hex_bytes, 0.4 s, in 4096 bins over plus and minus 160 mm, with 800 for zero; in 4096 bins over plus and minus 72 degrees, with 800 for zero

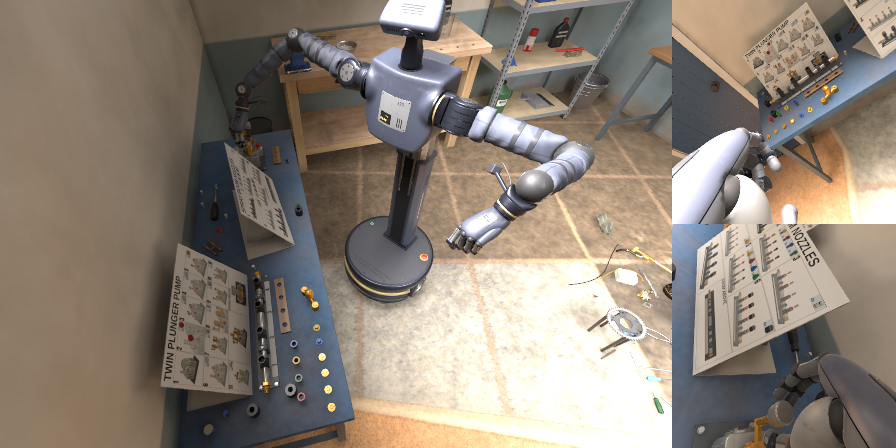R -447 893 1234, 0 100 0, -31 0 -95, 31, tips 15 24 124, 23 70 125, 6 69 125, -10 41 66, -21 39 59. L 317 706 495, 0 100 0, 95 0 32, 23, tips 17 -21 106, 16 -73 108, 6 -44 74, -10 -40 66, -21 -39 60. Base. Camera 1860, -3 77 63, 100 4 0

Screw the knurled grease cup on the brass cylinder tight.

7F87FF8037FE7FB3B0AE6800800800800800800800800800800800800800800800800800800800800800C2C800800800800800800800800800800800800800800800800800800
